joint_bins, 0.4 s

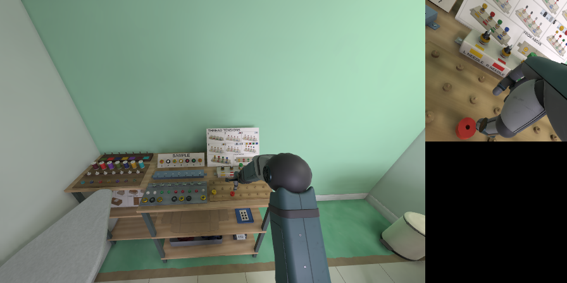R joints -7 36 106 0 12, 650 93 67, 1 12 -99, 100 -4 0, 29, tips 15 16 124, 15 77 126, 7 43 74. Torso joints 610. Camera 29 180 764, 85 7 -52, 8 -100 0

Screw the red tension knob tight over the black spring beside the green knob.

121 122 146 117 92 78 128 128 128 128 128 128 128 128 128 128
